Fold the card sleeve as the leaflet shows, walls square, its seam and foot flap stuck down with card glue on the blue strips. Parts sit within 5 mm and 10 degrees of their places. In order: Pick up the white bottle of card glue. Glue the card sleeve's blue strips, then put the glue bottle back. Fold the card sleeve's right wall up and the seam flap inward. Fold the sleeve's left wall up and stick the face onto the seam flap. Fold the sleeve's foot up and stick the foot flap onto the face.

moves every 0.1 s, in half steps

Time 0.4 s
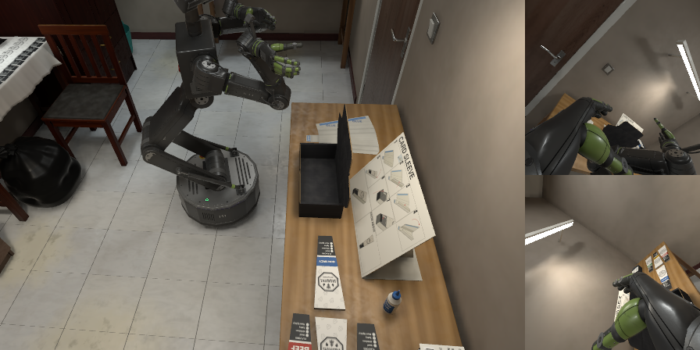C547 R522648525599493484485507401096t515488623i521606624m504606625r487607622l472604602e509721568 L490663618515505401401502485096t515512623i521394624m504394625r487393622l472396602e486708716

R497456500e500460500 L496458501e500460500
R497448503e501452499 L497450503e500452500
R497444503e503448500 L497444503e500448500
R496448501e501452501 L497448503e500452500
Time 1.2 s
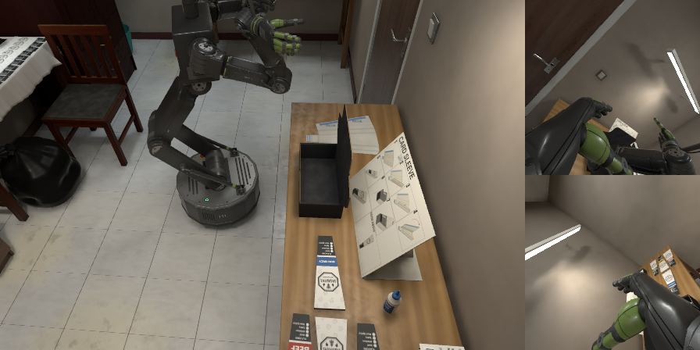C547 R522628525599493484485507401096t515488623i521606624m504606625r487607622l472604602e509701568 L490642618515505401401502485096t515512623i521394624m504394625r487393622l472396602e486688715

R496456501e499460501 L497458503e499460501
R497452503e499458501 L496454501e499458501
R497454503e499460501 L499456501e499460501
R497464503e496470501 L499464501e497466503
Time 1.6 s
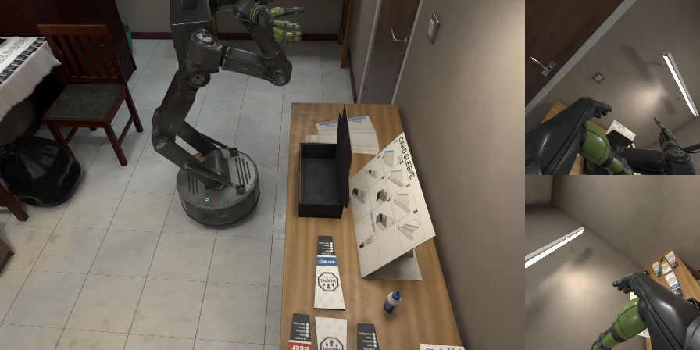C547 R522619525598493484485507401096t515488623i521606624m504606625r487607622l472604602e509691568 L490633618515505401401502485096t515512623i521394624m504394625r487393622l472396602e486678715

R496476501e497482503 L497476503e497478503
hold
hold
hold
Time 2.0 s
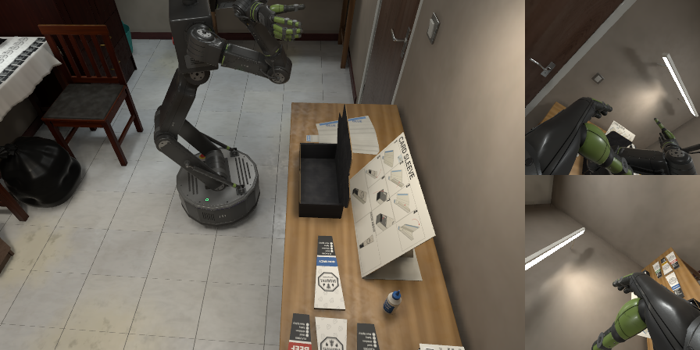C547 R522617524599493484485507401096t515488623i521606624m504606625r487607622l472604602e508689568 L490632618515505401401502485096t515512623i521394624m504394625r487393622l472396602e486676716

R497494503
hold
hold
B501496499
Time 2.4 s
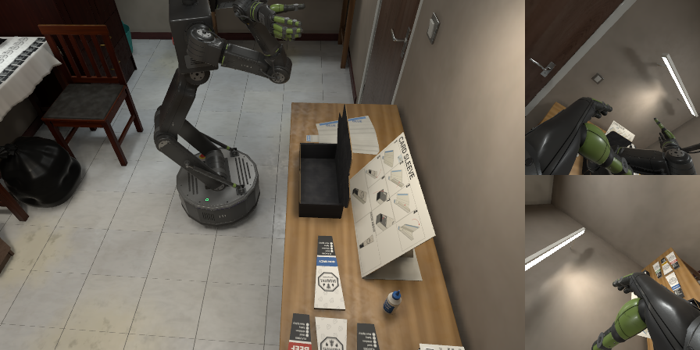C547 R522617525598493484485507401096t515488623i521606624m504606625r487607622l472604602e508689568 L490631618515505401401502485096t515512623i521394624m504394625r487393622l472396602e486676716

B502489497
L497498497 B504481494
B505474492
B506468490
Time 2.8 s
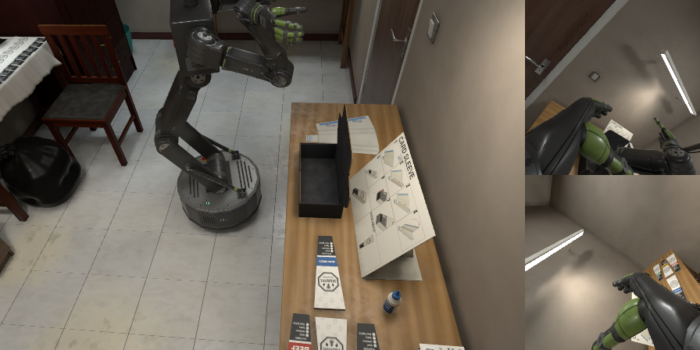C547 R523617515598493482483507402096t515488623i521606624m504606625r487607622l472604602e510689560 L493631609513504401401502487096t515512623i521394624m504394625r487393622l472396602e490676707

B508462488
B509456486
B509452485
B510447484
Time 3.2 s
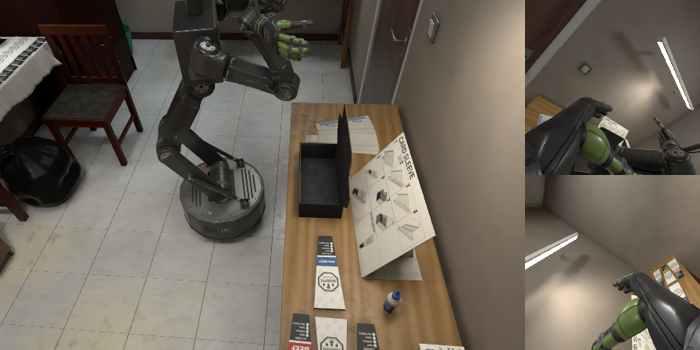C547 R526617492597493478478507403096t515488623i521606624m504606625r487607622l472604602e514689538 L499631587509504400400502491096t515512623i521394624m504394625r487393622l472396602e500676687

B511443483
B511441482
B511439481
B512438481
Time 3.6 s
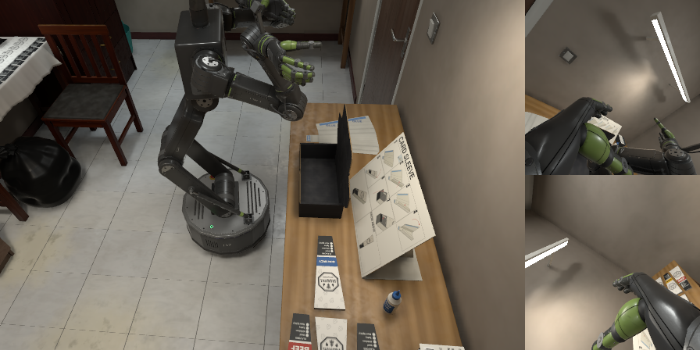C547 R527617460596493473473507404096t515488623i521606624m504606625r487607622l472604602e518689509 L506631557503505400400502497096t515512623i521394624m504394625r487393622l472396602e512676658

B512437481
B512439481
B511440481
B511443482
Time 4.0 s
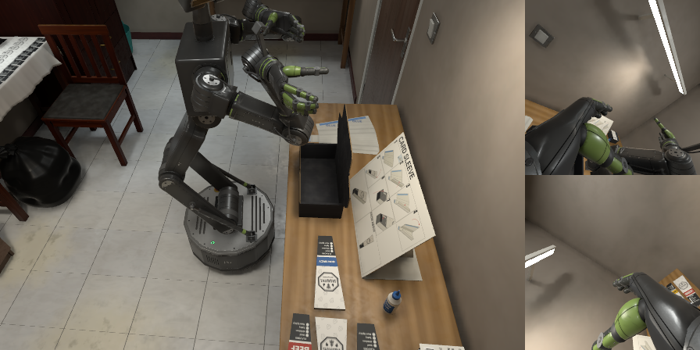C547 R527617428594494467468507406096t515488623i521606624m504606625r487607622l472604602e520688477 L511631526498505400400502502096t515512623i521394624m504394625r487393622l472396602e523675627

B510446483
B510449484
B509454486
B508460488
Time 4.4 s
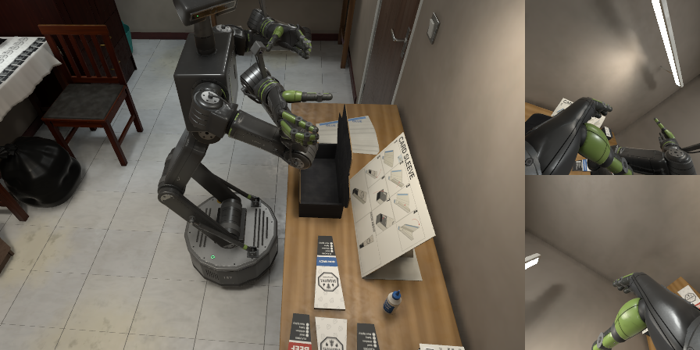C547 R525617403593493463463507407096t515488623i521606624m504606625r487607622l472604602e521688451 L514631501493505400400502507096t515512623i521394624m504394625r487393622l472396602e530676600

B507466490
B506472491
B504479493
B502487496
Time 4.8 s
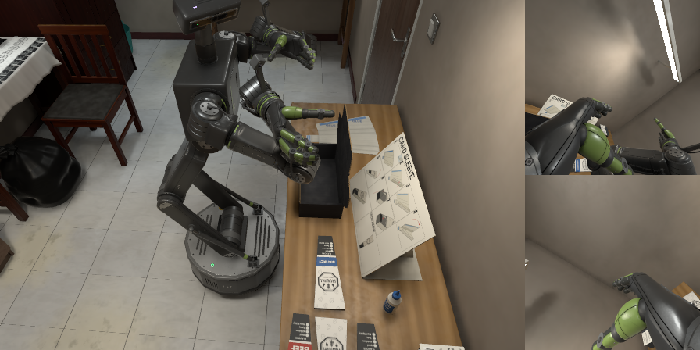C547 R524617390592493461461507408096t515488623i521606624m504606625r487607622l472604602e521688437 L515631488491505401400502509096t515512623i521394624m504394625r487393622l472396602e534676586

B501494498
hold
hold
hold
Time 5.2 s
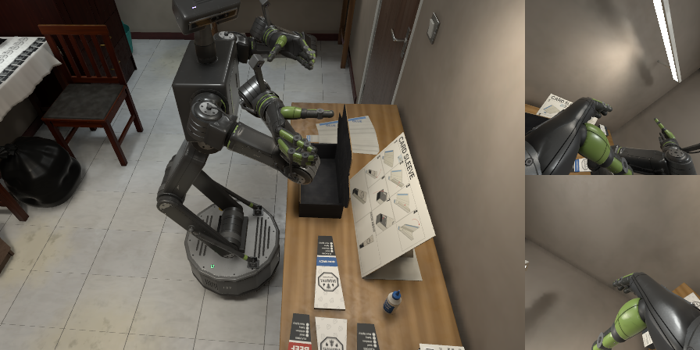C547 R523617390592493461461507408096t515488623i521606624m504606625r487607622l472604602e521688435 L515631489491504401400502510096t515512623i521394624m504394625r487393622l472396602e535676584

hold
hold
hold
hold
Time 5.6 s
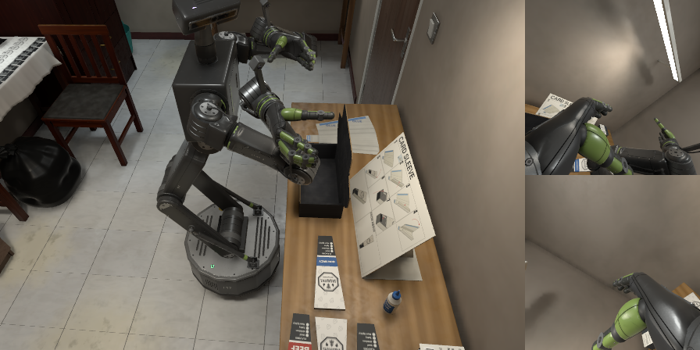C547 R523617389592493461461507408096t515488623i521606624m504606625r487607622l472604602e521689435 L515631488490505401400502510096t515512623i521394624m504394625r487393622l472396602e535676583

hold
hold
E512507
E538521
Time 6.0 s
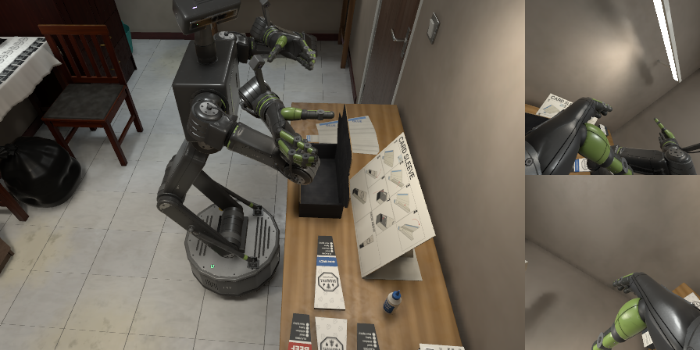C547 R523617389592493461461507408096t515488623i521606624m504606625r487607622l472604602e521689435 L515631488490505401400502510096t515512623i521394624m504394625r487393622l472396602e535675583

E572540
E600556
E613563
E607560
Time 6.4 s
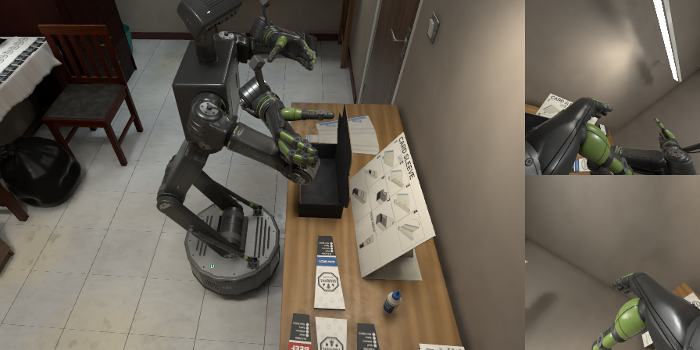C547 R523617389592493461461507408096t515488623i521606624m504606625r487607622l472604602e521689435 L515631488490505401400502510096t515512623i521394624m504394625r487393622l472396602e535675583

E583546
hold
hold
hold
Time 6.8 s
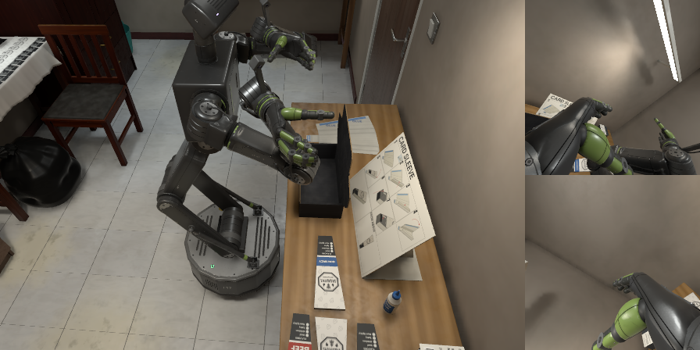C547 R523617389592493461461507408096t515488623i521606624m504606625r487607622l472604602e521688435 L515631488490505401400502510096t515512623i521394624m504394625r487393622l472396602e535675583

hold
hold
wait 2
R508512498497500503500t500509501i500491501m500491500r500491500l500493504 L498516507503514516500
R516528491492502507500t500512501i500488501m500488500r500488500l500491505 L500536513506528532500
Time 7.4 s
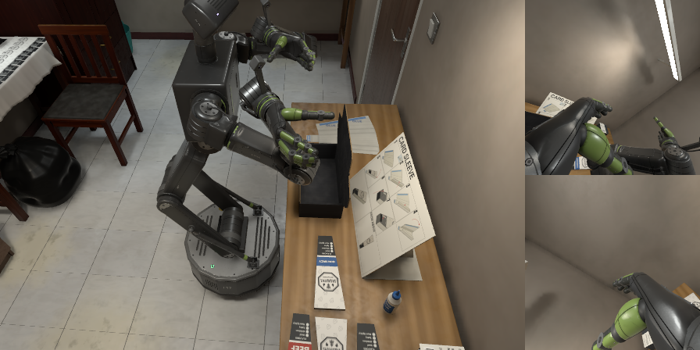C547 R524618389592494461461506408096t515490624i521604625m504605625r487605622l472603603e520690435 L514633488486505401401498514096t515512623i521394624m504394625r487393622l472396602e534677585

R523540488488502508500t500508501i500493501m500488500r500488500l500491504 L501548521505540547500
R528544489488500508500t500505500i500496500m500495500r500495500l501496502 L501552527502548558500
R529550486488498508500t500504500m500499500r500497500l500498501 L500546534494550565500
R530556484486498509500t500513501i500493500m500499500r500499500 L500536538488548567500e447598530
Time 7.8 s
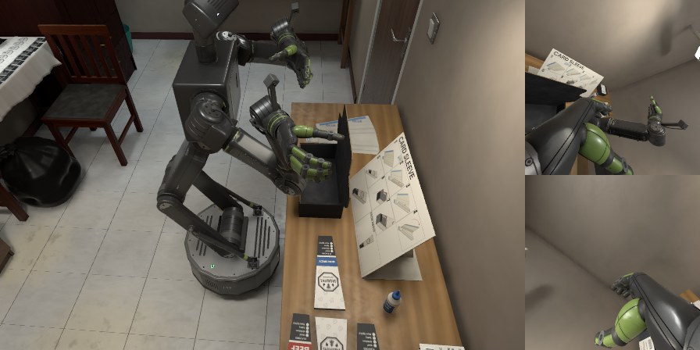C547 R530628386592496461461495408079t515500624i521594626m504594625r488594622l472595607e513706437 L514643494455493411420460544096t515512623i521394624m504394625r487393622l472396602e526695596

R532560481486498509500t500504500i500499500m500498500 L502528539483542569500
R532560481488496508500t500498500e442572509 L507522542477536571500
R530560484490494508500m500499500e444562508 L517518545472530570500
R531560486492492507500e444556510 L524514547469526571500
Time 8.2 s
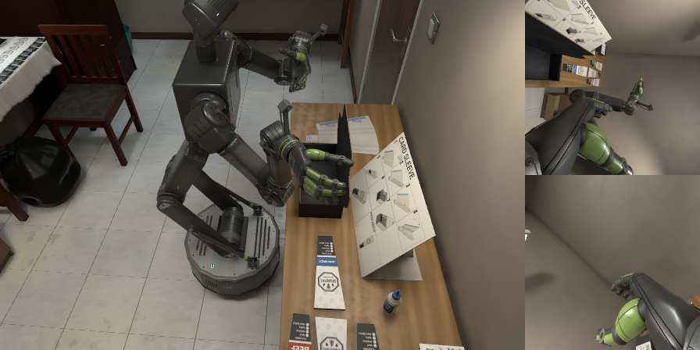C547 R538641381593499464464484408075t515502625i521592626m504592625r488593622l472594608e501722439 L517647503446453430463439570096t515512623i521394624m504394625r487393622l472396602e513715598

R529560486492492507500t500499500e438550504 L531512549467520574500
R529560486492492507500e434546497 L538512551467516574500
R527562485494492506500e439540499 L547514554466510574500
R527562485496490506500e447532505 L554518554466504574500
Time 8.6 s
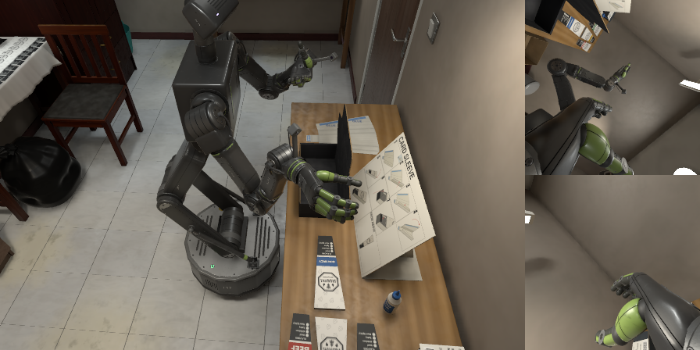C547 R545655378595502470471477407076t515501625i521593626m504592625r488593622l472594608e487732439 L527649515477415452505450586096t515512623i521394624m504394625r487393622l472396602e496730596

R525564486497488505500 L560524554467500574500
R523564488497488505500 L562530555467498574500
R523564488498490507500 L563538557469494573500
R521564487500490506500 L563544557474492574500
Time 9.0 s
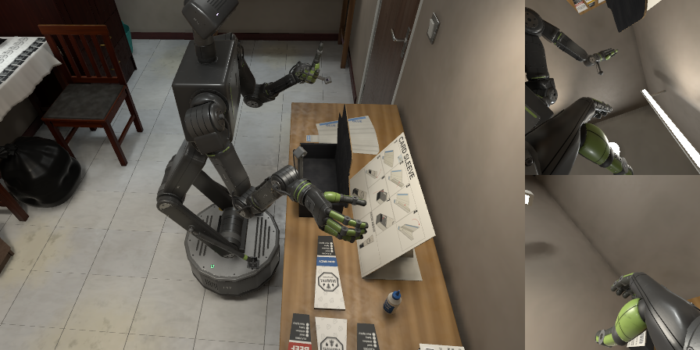C547 R551670375597506478480474405076t515501625i521593626m504592625r488593622l472594608e477737440 L543656528529408474523481595096t515512623i521394624m504394625r487393622l472396602e479738595

R519564487499488504500 L560550554477492571500
R519566487499488504500 L558554555476490569500
R517566486501490504500e458508488 L553560552479488566500
R517566486504490505500 L548564551482490567500
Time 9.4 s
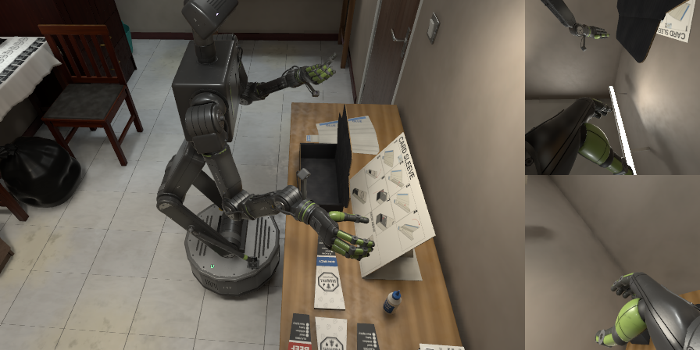C547 R556684372599509486489474404076t515501625i521593626m504592625r488593622l472594608e468740439 L558669540573432492519509598096t515512623i521394624m504394625r487393622l472396602e468738602

R515566489506488504500 L543570549484490566500
R513566489506488504500 L540574550484490566500
R511566488505490503500 L535578549486490566500
R510566486505490503500 L530578547486490566500
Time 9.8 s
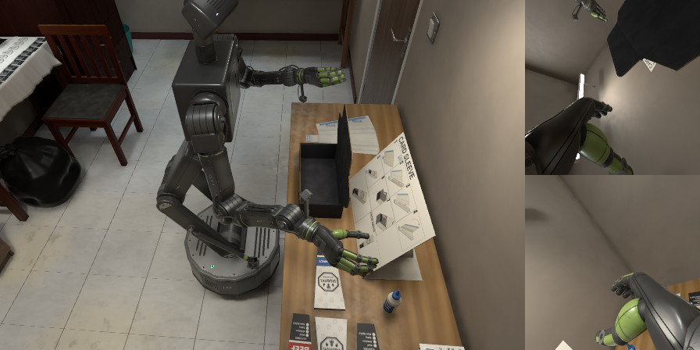C547 R559699370599512495498477403076t515501625i521593626m504592625r488593622l472594608e460740436 L568687551597475504503526596096t515512623i521394624m504394625r487393622l472396602e467727621

R508570485508490504500 L523582545486492566500
R506570485508492504500 L517586545488494567500
R506568485509492503500 L509588546489496569500
R506568485509492503500 L502588546487496570500
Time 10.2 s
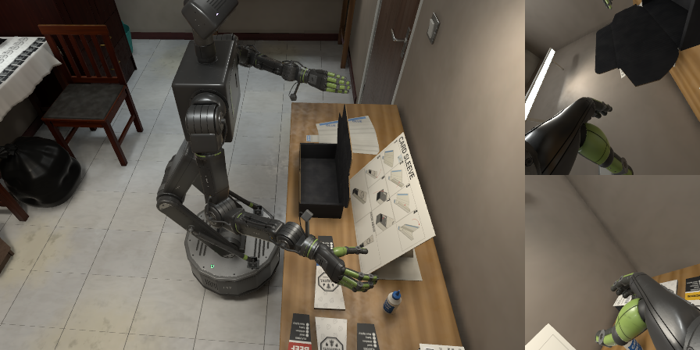C547 R562715367599515503506483402076t515501625i521593626m504592625r488593622l472594608e454739431 L572707561596525508484532593096t515512623i521394624m504394625r487393622l472396602e471708636

R501568485509492503500 L495588542486498572500
R499568485509492503500 L488586542485500570500
R500554487509494501500 L484568535486502559500
R499540490507496502500 L483550526488502548500
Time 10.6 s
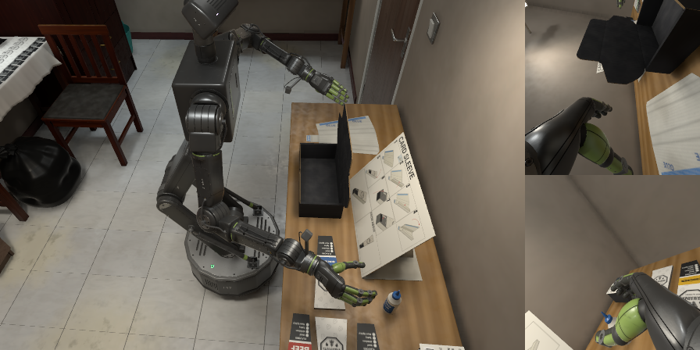C547 R563729364598516510511490401076t515501625i521593626m504592625r488593622l472594608e450736425 L570727570573568504468530590096t515512623i521394624m504394625r487393622l472396602e476689645

R498534492505496503500 L484542522488502542500
R498532492504498501500 L482542521488504540500
R498530494506498500500 L481536519487504536500
R498524494 L480532517486504534500
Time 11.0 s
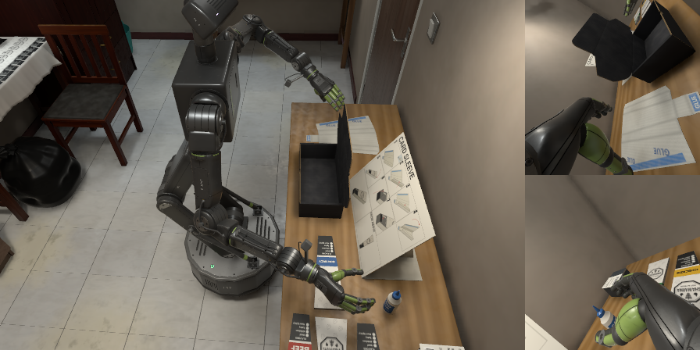C547 R563737362598516512514494401076t515501625i521593626m504592625r488593622l472594608e448734421 L566737574551586496462527588096t515512623i521394624m504394625r487393622l472396602e478681646

R496522495504498501500 L480530515488504533500
R496522495504498501500 L480528515488506533500
R498528494504498501500 L478530516485506539500
R498534492506498500500 L475534519482508542500
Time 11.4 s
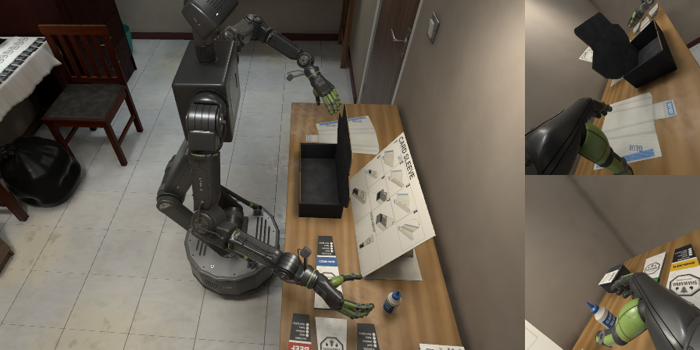C547 R562742361598516514515497401076t515501625i521593626m504592625r488593622l472594608e447732418 L561744577526595486458524587096t515512623i521394624m504394625r487393622l472396602e480682645

R496528493504498501500 L479526513484506535500
R496514495503498501500 L487510506
hold
L498498501500500500500
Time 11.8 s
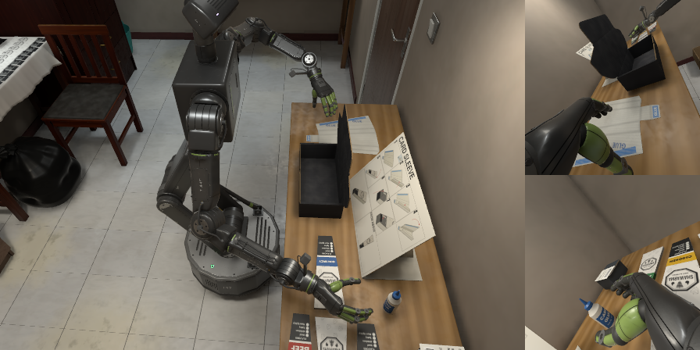C547 R562746360597516516516500401076t515501625i521593626m504592625r488593622l472594608e447730415 L558748579511597478457524587096t515512623i521394624m504394625r487393622l472396602e481684645

hold
hold
hold
hold
R496494501 L496496499
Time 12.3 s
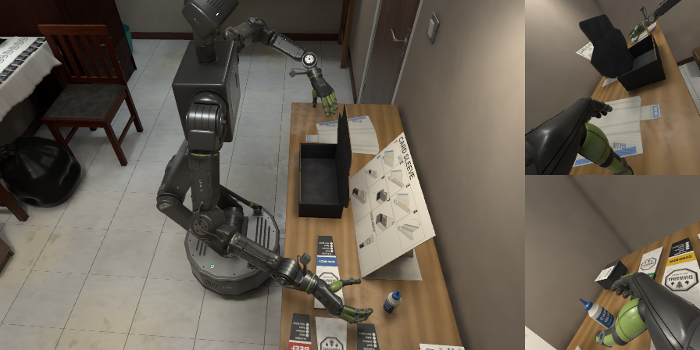C547 R562746360597517516516500401076t515501625i521593626m504592625r488593622l472594608e447730415 L558748579511597478457524587096t515512623i521394624m504394625r487393622l472396602e481684644

hold
hold
hold
R515504499t500504500i500496500m500495500r500495500l501496502
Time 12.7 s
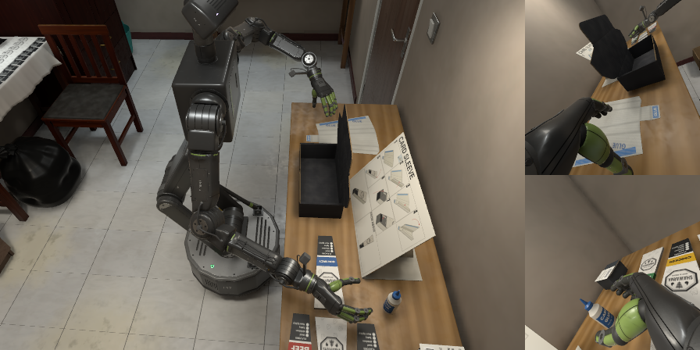C547 R562746360597517516516500401076t515501625i521593626m504592625r488593622l472594608e447730415 L557748579511597478457524587096t515512623i521394624m504394625r487393622l472396602e481684644

R533512498
R549518496m500495500r500495500
R558520498t500504500i500496500m500495500r500495500l500494501
R557518500m500495500r500495500
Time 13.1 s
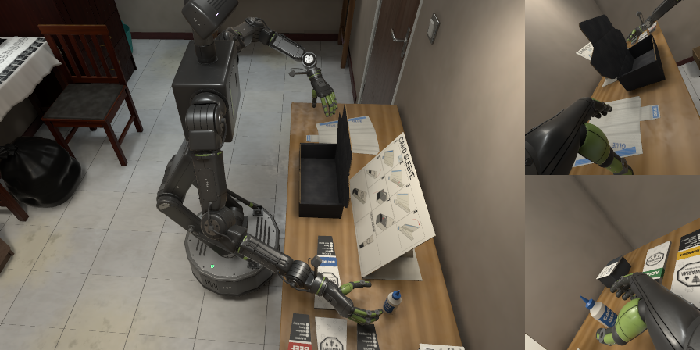C547 R572750359597516516516500401067t515505625i521588626m504586625r488587622l473589609e457729414 L558748579511597478457524587096t515512623i521394624m504394625r487393622l472396602e481684644

R549516503t500504500i500496500m500495500r500495500l500495500
R544512505t500504500i500496500m500495500r500495500l500497500
R540508506i500496500m500495500r500495500l500497500
R532506506t500504500i500496500m500495500r500495500l500496500
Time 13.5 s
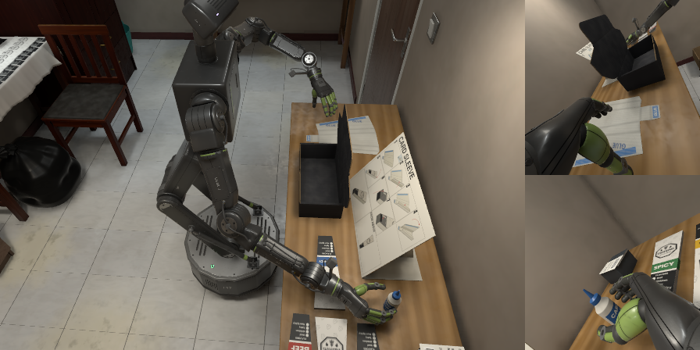C547 R582753360597516516516500401057t515510625i521583626m504580625r488581622l473583610e469726414 L558748579511597478457524587096t515512623i521394624m504394625r487393622l472396602e481684645

R523504507t500504500i500495500m500495500r500495500
R512502504t500504500m500495500r500495500l500497500
R503498501t500504500i500495500m500495500r500495500l500496500
Rt500504500i500495500m500495500r500495500
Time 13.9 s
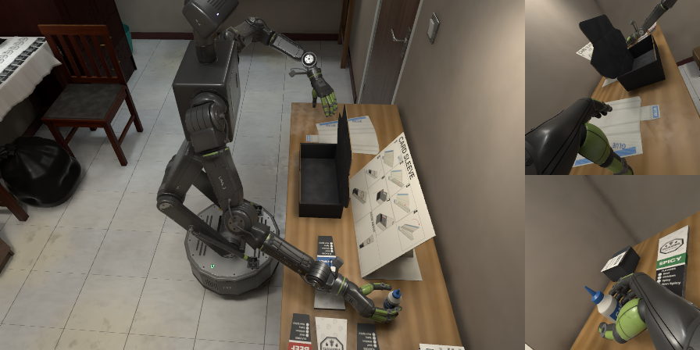C547 R586754360597516516516500401047t515514625i521578626m504574625r488575622l473578609e473725414 L558748579511597478457524587096t515512623i521394624m504394625r487393622l472396602e481684645

Rt500505500i500494500m500495500r500495500l500496500
Rt500505500i500494500m500495500r500495500l500496500
Rt500505500i500494500m500495500r500495500
Rt500505500i500494500m500494500r500495500l500496500
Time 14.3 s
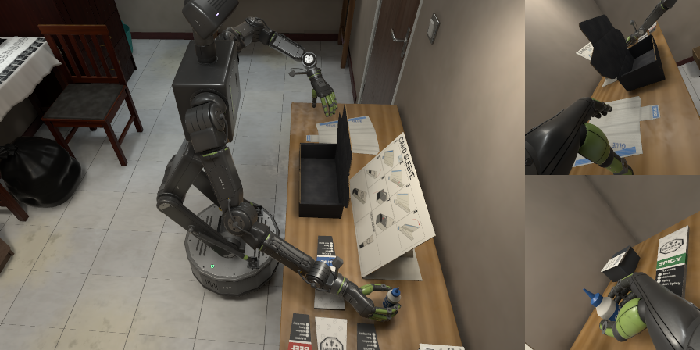C547 R585754360597516516516500401036t515519625i521571626m504569626r488569622l473573609e473725414 L557748579511597478457524587096t515512623i521394624m504394625r487393622l472396602e481684645

Rt500500499i500494500m500500499r500495500l500496500
Ri500493499r500497500l500496500
Rt500509499i500497499m500497499r500499500l500492500
Rt501517497i500496498m500495499r500499499
